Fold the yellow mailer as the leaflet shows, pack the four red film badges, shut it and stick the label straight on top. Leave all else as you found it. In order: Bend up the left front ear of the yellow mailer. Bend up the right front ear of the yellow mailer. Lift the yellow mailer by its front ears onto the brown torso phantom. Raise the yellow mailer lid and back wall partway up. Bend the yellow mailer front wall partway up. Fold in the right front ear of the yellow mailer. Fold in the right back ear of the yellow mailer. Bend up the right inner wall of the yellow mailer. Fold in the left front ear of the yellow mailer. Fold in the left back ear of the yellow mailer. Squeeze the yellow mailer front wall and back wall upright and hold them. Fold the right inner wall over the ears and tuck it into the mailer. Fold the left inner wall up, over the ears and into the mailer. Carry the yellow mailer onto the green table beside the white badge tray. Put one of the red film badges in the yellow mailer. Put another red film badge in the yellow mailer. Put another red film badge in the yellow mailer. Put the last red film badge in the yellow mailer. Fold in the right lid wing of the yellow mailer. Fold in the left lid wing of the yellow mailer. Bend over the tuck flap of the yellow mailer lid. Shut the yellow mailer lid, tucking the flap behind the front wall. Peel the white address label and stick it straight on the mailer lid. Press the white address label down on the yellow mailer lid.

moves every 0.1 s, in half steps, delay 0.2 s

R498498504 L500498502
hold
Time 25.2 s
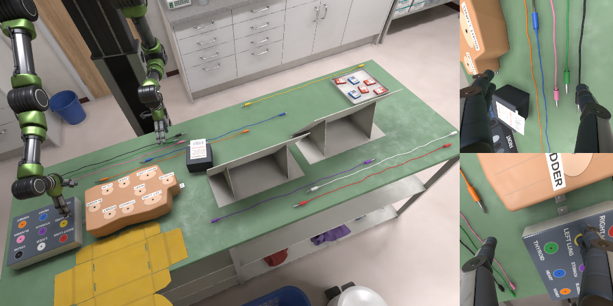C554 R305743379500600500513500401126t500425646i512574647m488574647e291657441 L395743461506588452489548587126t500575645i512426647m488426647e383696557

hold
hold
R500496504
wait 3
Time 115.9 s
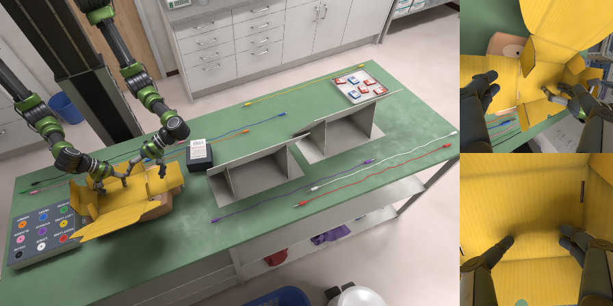C554 R351742389503599488407498464072t500455645i512544646m488544646e275689452 L395718391455579459425441470126t500582640i512418641m488420642e381684487

hold
Li500496497
hold
Rm500505501 L523506519520484499500
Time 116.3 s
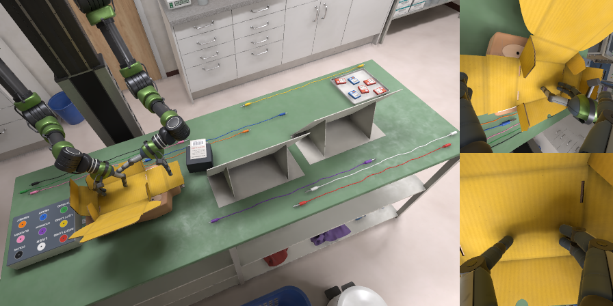C554 R351742389502599488407498464074t500453645i512544646m488544647e275689452 L395718391455579459425441470126t500602627i512398629m488399629e381684487

L564518554554458498500
Rt500493501 L588528576584438502500
Rt500494501m500506501 L584536574596428509500
L554542552593430525500
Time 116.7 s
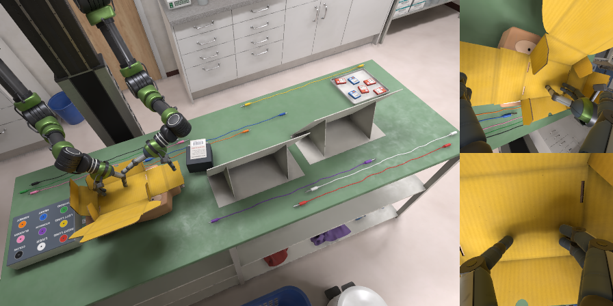C554 R351742389502599488407498464074t500453645i512544646m488544647e275689452 L402721398461587471433451444126t500603627i512398629m488399629e381685489

L519552527587430544500
L490558504578432558500
L476560487570434566500
L471562469556446562500
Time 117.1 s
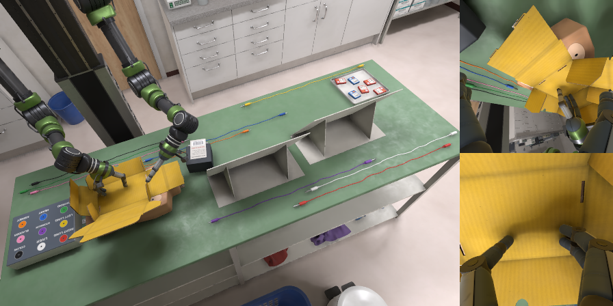C554 R351742389503599488407498464074t500454646i512544646m488545647e275689452 L408729405448585499470481406126t500603627i512398629m488399629e385682486

Rt500494500 L475566453538460553500
L466558445521474535500
L448544445511484522500
Rt500494500 L435528456504488510500
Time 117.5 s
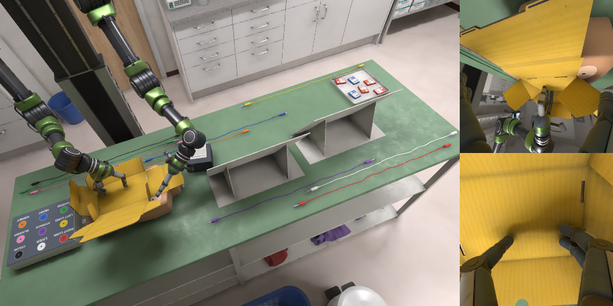C554 R351742389503599488407498464074t500454646i512544646m488545646e275689452 L403739398423563502499502400126t500603627i512398629m488399629e393675476

L431516470500490502500
L440506496496488498500
L447502528492488498500
L457500543490486498500
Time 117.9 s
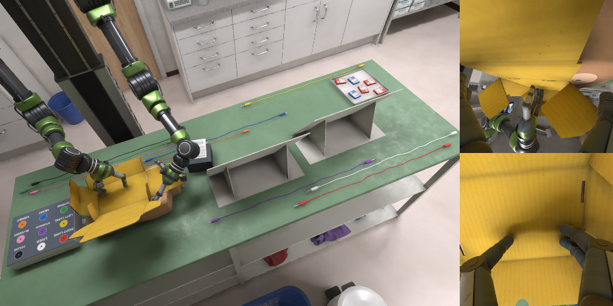C554 R351742389503599488407498464074t500454645i512544646m488545646e275689452 L393742392420560498505503400126t500603627i512398629m488399629e388676476

L459502541488482498500
L459504525488472498500
Rt500494500 L452508507488460498500
L454508497492460500500
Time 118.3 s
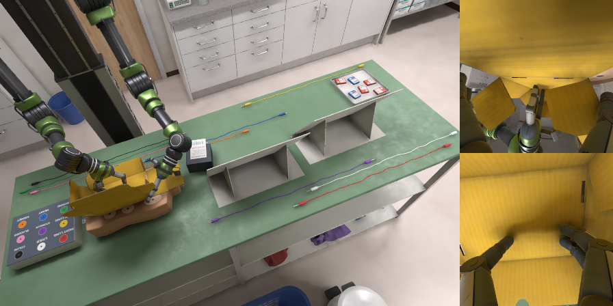C554 R351742389503599488407498464073t500454645i512544646m488545646e275689452 L387742398422561485517497401126t500603626i512398629m488399629e377686490

Rm500504501
L480502499498488502500
Rt500494501m500503502 L486502496
Rm500502502
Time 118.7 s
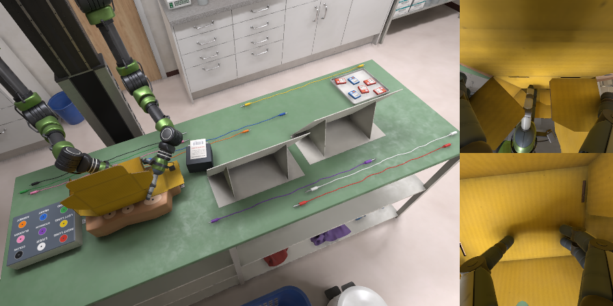C554 R352742389503599488407498463074t500455645i512544646m488547646e275689452 L382743398426560469534493406126t500604626i512398629m488397628e370690500

Rm500501502
Rm500500501 Li500505503
L490496492502498504500i500513508
R494526502t500493500m500499501 L492488486502498508500t500492507i500505504m500507506
L491484482500496510500t500483512i500509506m500514510
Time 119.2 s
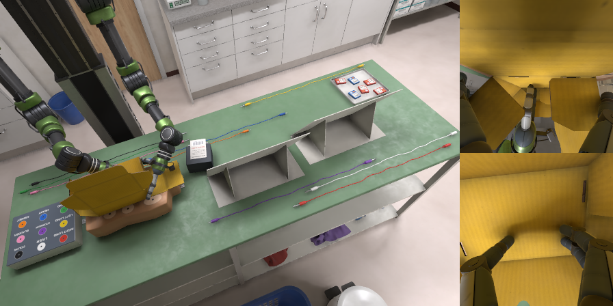C554 R352742389503599488407498463074t500455646i512544646m488547647e275689452 L382742398426559469534493406126t500604626i512401631m488397628e370690500

Rm500498501 L493482482498496510500t500474517i500513509m500520514
Rm500494501 L496482488498498508500t500479513i500513508
Rm500492501 L496482492496500508500t500475511i500522508m500528513
Rt500497501m500490501 L496482494494500506500t500482507i500516505m500522510
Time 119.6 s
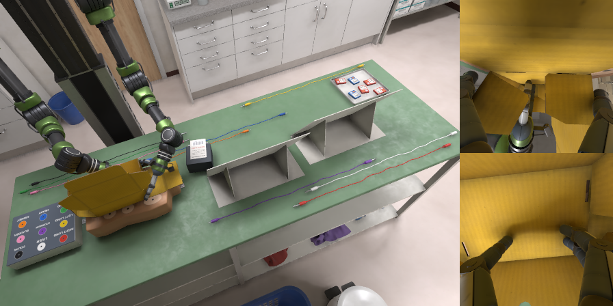C554 R351742389503599488407498463079t500452645i512544646m488552647e275689452 L382740395423555468535495407126t500589637i512414640m488405634e371689498

Rm500488500 L496482496492500506500t500486506i500514505m500516507
Rt500498501m500487500 Lt500492504i500510505m500503502
Rm500485500 Lt500496502i500508504m500498500
Rt500499501m500484500 Lt500498502i500505503m500496499
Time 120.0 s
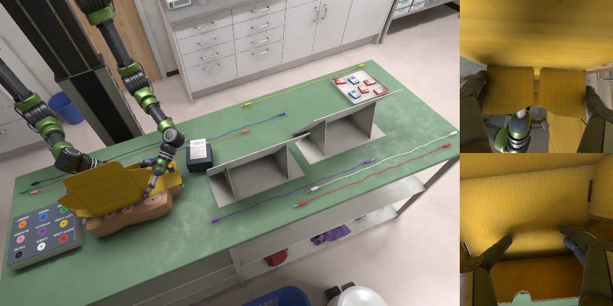C554 R351742389503599488407498463080t500452645i512544646m488552646e274689452 L382738394420550466536494407126t500582640i512420642m488421642e372689498

Rt500500501m500483500 L494494498i500503502m500497499
Rt500501501m500483500 Lt500498502i500502501
Rm500484501 Lt500498501i500501500
Rt500501501m500485501
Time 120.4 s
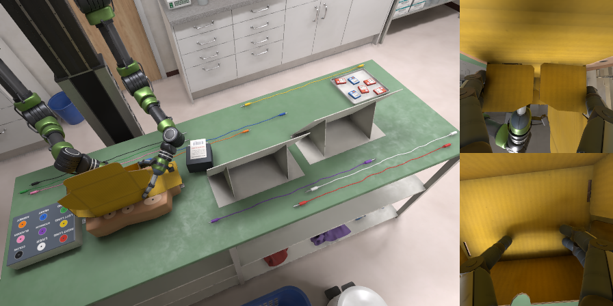C554 R351742389504599488407499463077t500451646i512544646m488548646e274689452 L382737395420550466536494407126t500585640i512419642m488415640e371689498

Rt500502501m500485501 Lt500498501i500501500
Rm500485501 Li500501500
Rt500503500 L498496498t500496502i500506503
Rm500484500 L500494498i500507503
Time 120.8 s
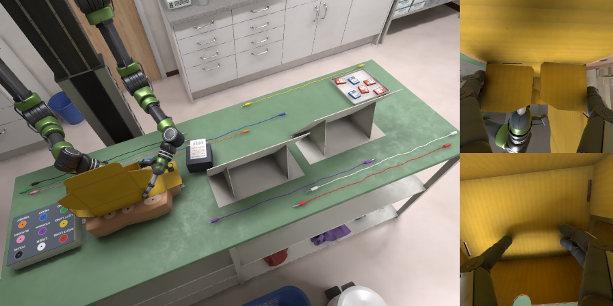C554 R351742389503599488407498463077t500452646i512544646m488546646e275689452 L382737395420550465536493407126t500586639i512418641m488414640e371689498

Rt500504500 L502492498
L502490498t500496502
Rt500505501m500483500 L502490498m500503501
L502492498t500495503i500508504
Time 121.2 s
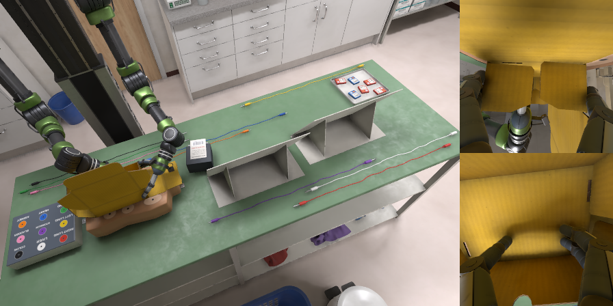C554 R351742389503599487407498464077t500452645i512544646m488546646e275689452 L382737395420550465536493407126t500585639i512418642m488414640e371689498

Rt500506501 Lt500495503i500509504
Rm500482500 Lt500494503i500511505
Rt500507501 Li500512505
Lt500494503i500513505m500502501
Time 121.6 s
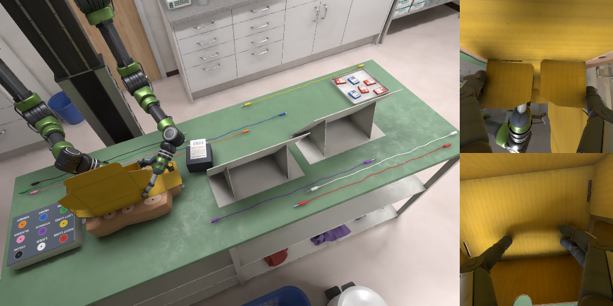C554 R351742389503599487407498463076t500452645i512544646m488546646e275689452 L383736395420550465536493407126t500585640i512419642m488415640e371689498

Rt500508501 Lt500493503i500514505
Rm500482500 Li500515506m500503502
Lt500492504i500516506
Rt500508500 Li500518506m500512505
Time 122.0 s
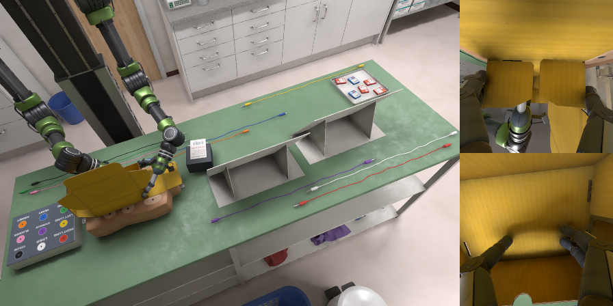C554 R352742389503599488407498463075t500452646i512544646m488545647e275689452 L383736395420550466536493407126t500583640i512420642m488416640e372689498

hold
Rt500509500 Lt500491504i500518506m500510504
Lt500492504i500515506m500505503
Lt500494503i500508504m500502502
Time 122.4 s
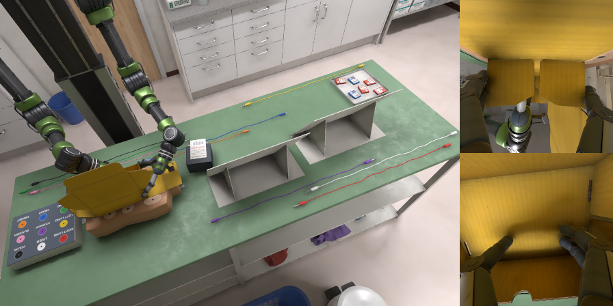C554 R352742389503599487407498463074t500453645i512544646m488545647e275689452 L383736395420550466536493407126t500583640i512422643m488422643e372689498

Lt500495502i500506502m500502501
Rt500509500 Lt500496502i500505502
Lt500497501i500503501m500501500
Lt500497502i500506503m500502501
Rt500507501i500502500m500484500 Lt500495502i500509503m500504502
Rm500485500 Lt500494503i500511504m500506503
Lt500495503
Lt500495503m500506503
R492522504t500506501m500486500 Lm500505502
R492502504498498500500 L496500498t500495502i500505502m500502501
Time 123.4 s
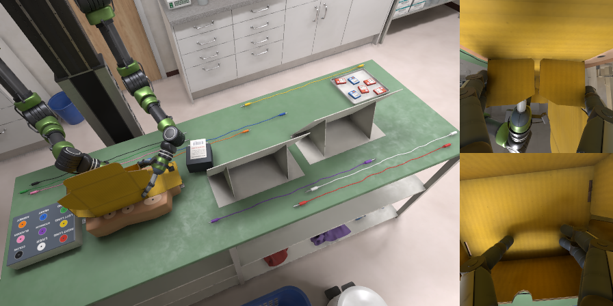C554 R352742389503599487407498463074t500454646i512546646m488544647e275689452 L383736395420550466536493407126t500584640i512421643m488422643e372689498

R492478506494498498500m500487500 Lt500497501i500503501m500501500
R494472506t500505500 Lt500498501i500502501m500499500
Rt500501500m500504500 Lt500498501i500505502m500501500
Rt500495499m500511500 Lt500495502i500508503m500505502
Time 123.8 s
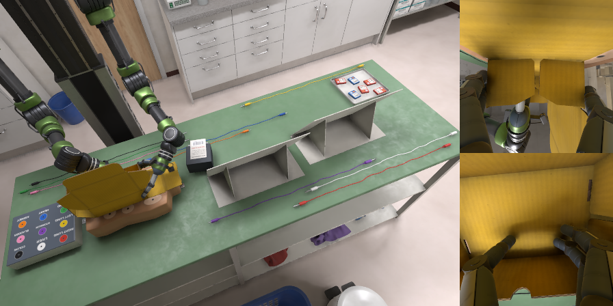C554 R351740389504599486407498463063t500459646i512546646m488533647e274689454 L383736394420550466536493407126t500584640i512420643m488420643e371689498

R496494502t500494499m500513500 Lt500494503i500509504m500507503
Lt500493503i500510504m500508503
R498498500 Lt500490505i500513505m500510504
Lm500507503
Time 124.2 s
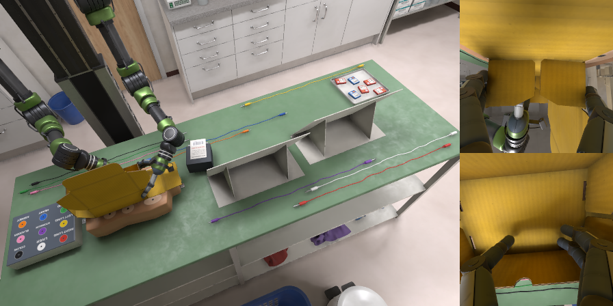C554 R351738389504599485407498463074t500454645i512546646m488544647e273689454 L383736394420550466536493407126t500584640i512422644m488422643e371689498

Lm500507504
R498498502 Lt500492504i500508503m500503502
R496498504 L498500504t500493504i500506503
Lt500494503i500505502m500502501
Lt500495503i500504502m500501501
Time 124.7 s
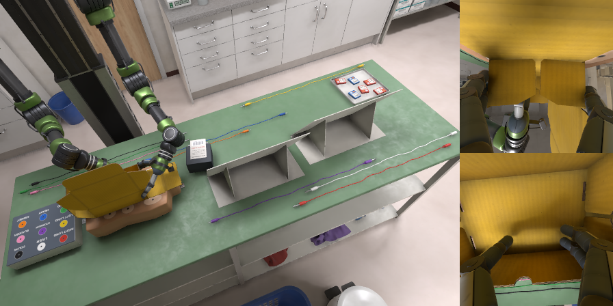C554 R351738389504599485407498463076t500453645i512546646m488546647e273689454 L383736394420550466536493407126t500584640i512422644m488422644e371689498

Li500502501m500501500
Lt500496502i500501501m500501500
Li500501500m500501500
R496478498496500496500t500505496i500495496m500493493 Lt500497502i500501500m500499500
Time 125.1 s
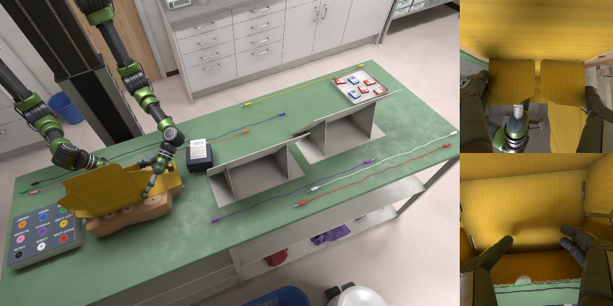C554 R351738389504599485407498463076t500453645i512546646m488546647e273689454 L383736394420550466536493407126t500584640i512421644m488421644e371689498

R492432496486500492500m500490489
R486390490478500489500t500506493i500494493m500494493 Lm500501501
R476368487476500487500t500505493i500495493m500497495 Li500501501
R459366477481502481500t500504497i500498499m500500499
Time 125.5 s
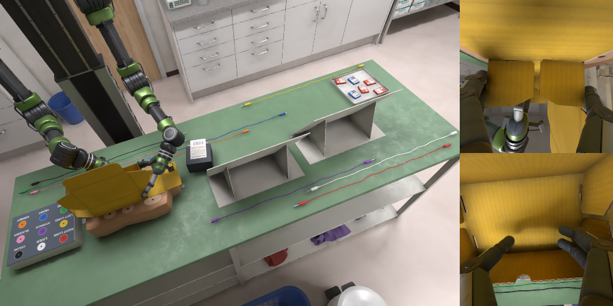C554 R350732389506598481407499463064t500458642i512541643m488537639e271690456 L383736394420550466536493407126t500584640i512419643m488417642e371689498

R439370468491506468500t500508499i500494500m500493497
R419386456501508456500t500502500i500498500m500499500
R404418447511510448500t500506498i500494498m500496500
R400452437516510444500t500510496i500493497m500494499 Lt500497501
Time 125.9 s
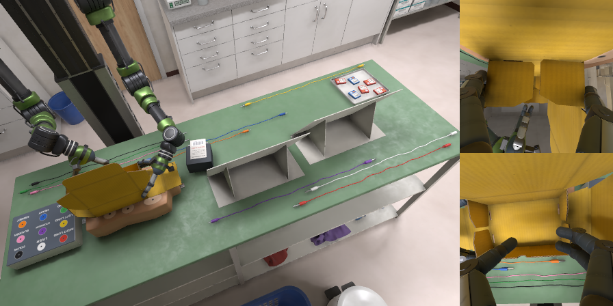C554 R344710384519594471407508464053t500465637i512536640m488533636e267691458 L383736394420550466536493407126t500584640i512419643m488417642e371689498

R406480425522508441500t500509497
R414500418524506441500t500495500i500504500m500504500
R420512418524506441500t500490500i500507499
R422530428524506443500i500506499
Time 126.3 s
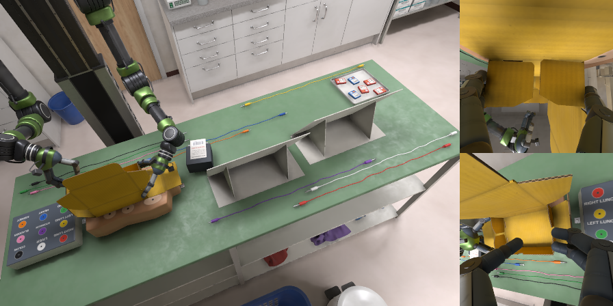C554 R329702374547586479413540471038t500473634i512529637m488528635e261691456 L383736394420550466536493407126t500584640i512419643m488417642e371689498

R422554438523504447500t500496500
R433578454521504453500m500502500 L498498502
R451592469517502460500
R476598487515502466500
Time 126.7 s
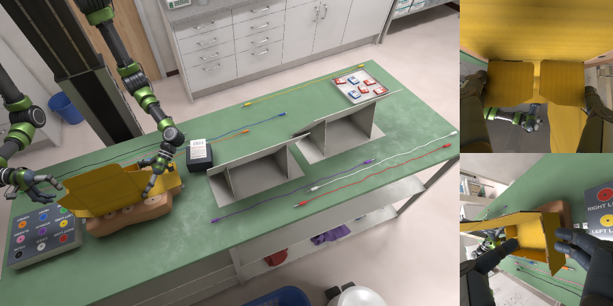C554 R317708362571569489430569481055t500463635i512535636m488535636e258690450 L383736394420550466536493407126t500584640i512418643m488417642e371689498

R500600500511502472500
R510586508509502480500
R512556508
hold
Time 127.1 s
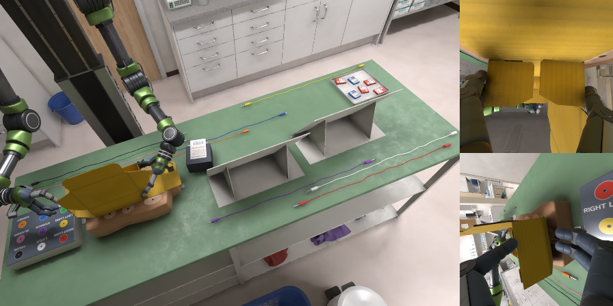C554 R313724359584554494445583488056t500463635i512536636m488536636e257689445 L382736394420550466536493407126t500584640i512419643m488417642e371689498

R502506504
hold
hold
hold
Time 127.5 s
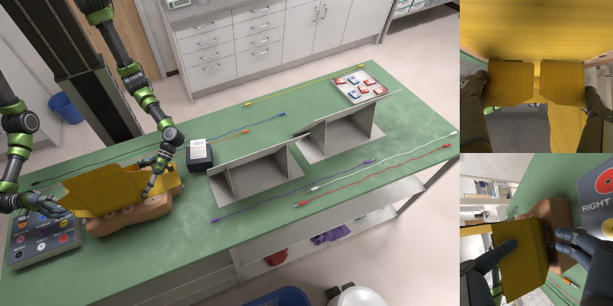C554 R314729360585552494448585490056t500463635i512536636m488536636e257688444 L382736394420550466536493407126t500584640i512419643m488417642e371689498

Lm500503501
Lt500499500i500501500m500501500
Lt500501500i500499500m500499500
Lt500502499i500498499m500498499
Lt500502499i500497499m500498499
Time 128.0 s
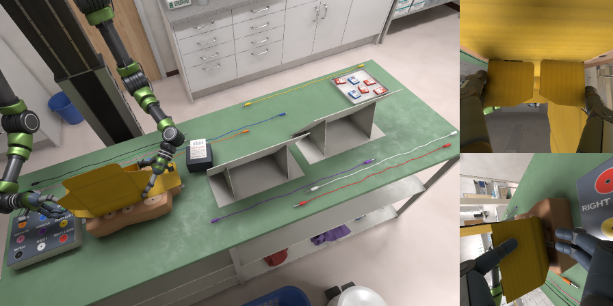C554 R314729360585552494448585490056t500463635i512536636m488536636e257688444 L382736394420550466536493407126t500585640i512418643m488416641e371689498

Li500498498
Li500499499
Lt500499500m500502501
Lm500503501
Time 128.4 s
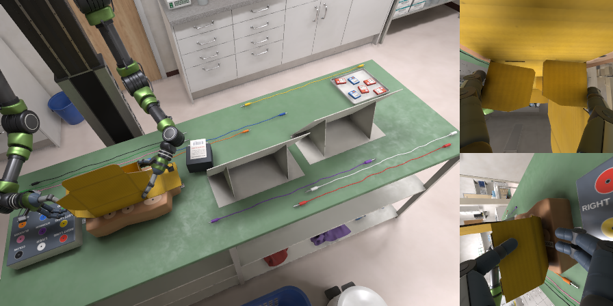C554 R314729360585552494448585490056t500463635i512536636m488536636e257688444 L382736394420550466536493407126t500589638i512416641m488412639e371689498

Lt500498501
hold
Lt500497501m500503502
hold
Lt500497501
L500498504t500499500i500503501m500506503
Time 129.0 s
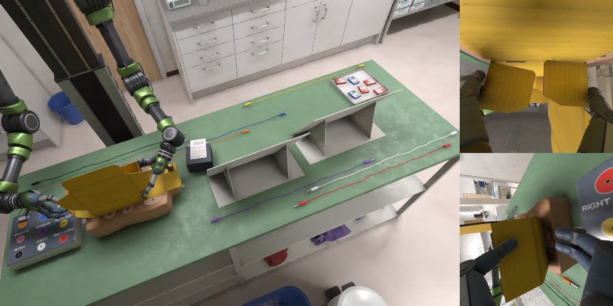C554 R314729360585552494448585490056t500463635i512536636m488536636e257688444 L382736394420550466536493407126t500588637i512416641m488412639e371689498

Lt500497502i500506503m500508504
Lt500493504i500509504m500510505
Lt500487507i500511505m500512506
Lt500487507i500510504
Lt500491504i500508503m500505502
Lt500495502i500506502m500501500
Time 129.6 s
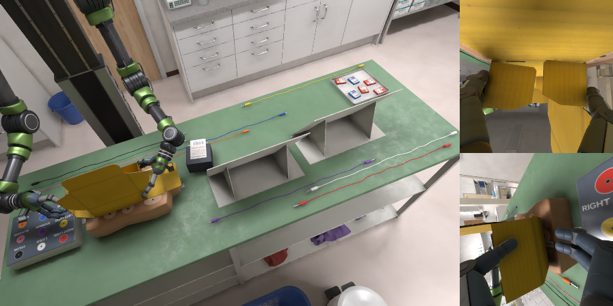C554 R314729360585552494448585490056t500463635i512536636m488536636e257688444 L382736395420550466536493407126t500584639i512422644m488419642e371689498

Lt500498501i500504502m500498499
Lt500499501i500502501m500499500
Lt500499501i500501501m500501501
R510498508 Lt500500499i500500499m500501501
